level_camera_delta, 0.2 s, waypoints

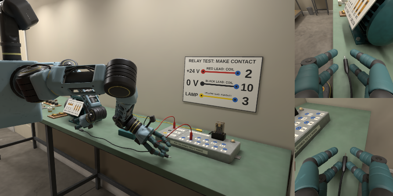R 76 358 750, 80 53 -27, -31 0 -95, 24, tips 19 -20 131, 19 20 131, -19 12 132, -19 -11 133. L -379 368 1081, -62 47 62, 71 1 70, 24, tips 19 20 131, 19 -20 131, -19 -20 131, -19 20 131. Base. Camera 413, 0 19 98, 100 -2 0

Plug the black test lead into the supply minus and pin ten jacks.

R500500500500500500501i500499500m500485494r500516494 L500508507506497505499t500500500i500501501m500500500r500500500 B500500500
